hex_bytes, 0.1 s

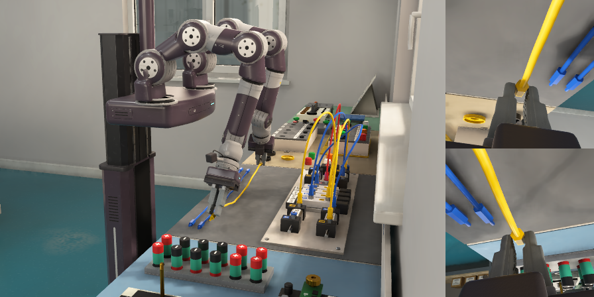R -23 501 1319, -26 84 -47, 91 5 -41, 12. L 154 500 1874, 5 85 52, -97 -7 22, 12. Base. Camera 559, 0 23 97, 100 0 0

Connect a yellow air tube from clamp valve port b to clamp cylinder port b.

82582278A8328BD884FEB7CD7D87B07CB8C0790FEB800800800
